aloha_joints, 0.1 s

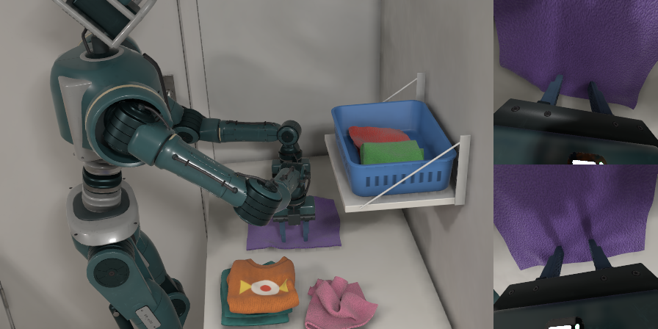R joints 55 30 -88 86 62 -67 -14, 441 -102 780, 3 12 -99, 96 -29 -1, 48. L joints 36 6 -37 63 31 -90 -79, 499 86 777, -5 -11 -99, -95 31 1, 48. Torso joints 465. Base. Camera -25 -1564 1845, 20 85 -48, 96 -27 -8
[0.621, 0.097, -0.640, 1.106, 0.540, -1.570, -1.373, 0.44, 0.961, 0.520, -1.532, 1.505, 1.084, -1.165, -0.238, 0.44, 0.465, 0.000, 0.000, 0.000]

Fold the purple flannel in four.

[0.621, 0.095, -0.640, 1.095, 0.541, -1.564, -1.377, 0.44, 0.960, 0.519, -1.533, 1.503, 1.081, -1.162, -0.237, 0.44, 0.465, 0.000, 0.000, 0.000]
